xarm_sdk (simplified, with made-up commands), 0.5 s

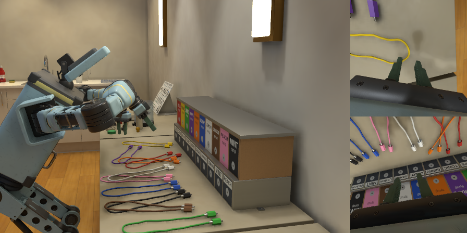R 521 -226 222, 58 0 -82, 0 100 0, 38. L 424 361 67, 2 2 -100, -84 55 0, 30. Base. Camera 296 -1735 557, 21 96 -19, 98 -21 -1
right.set_servo_cartesian([521.3, -225.9, 222.2, 179.7, 35.2, 179.8])
right.set_gripper_position(296)
left.set_servo_cartesian([423.7, 361.1, 67.0, -179.8, 1.8, -123.1])
left.set_gripper_position(233)
base.move(0.0, 0.0, 0.0)

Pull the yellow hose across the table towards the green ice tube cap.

right.set_servo_cartesian([521.5, -226.1, 222.0, 179.7, 35.2, 179.8])
left.set_servo_cartesian([423.5, 362.3, 55.0, -179.9, 0.0, -120.2])
base.move(0.1, -0.3, 0.0)
